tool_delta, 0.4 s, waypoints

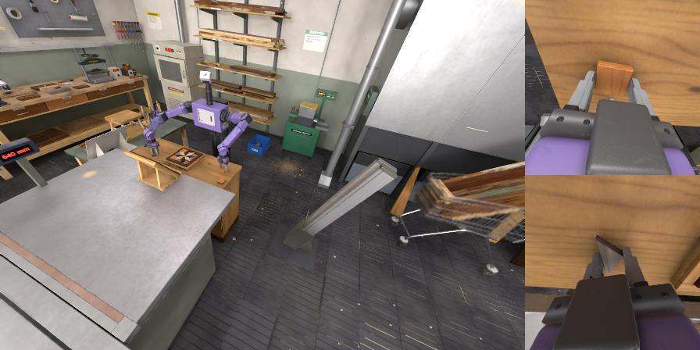R -931 1089 1528, 0 100 0, 99 0 -11, 37. L -256 1089 1374, 0 100 0, -87 0 49, 59. Base. Camera 1115, 6 64 77, 100 -10 0

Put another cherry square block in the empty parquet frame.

R500500500500500500490 L500501489500500500484 B500500500
